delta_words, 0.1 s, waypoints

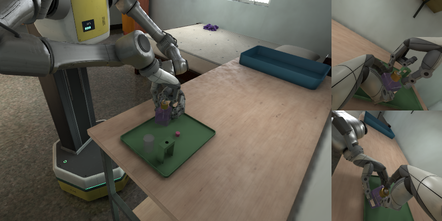R 27 388 567, -1 100 -2, 97 1 23, 19, tips 14 26 134, 16 76 136, 7 47 77, -11 43 69. L 34 428 577, -42 37 -82, -89 0 46, 47, tips 13 -17 134, 25 -80 136, 6 -79 135, -11 -78 132. Camera 478, 5 59 80, 100 -8 0

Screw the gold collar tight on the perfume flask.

R right 1 up 1 tipaway 1 ccw 24 close 1t500500500i500500500m500500502r500500501 L right 0 tipaway 0 close 15t502464491i498519495m500511497r500506499
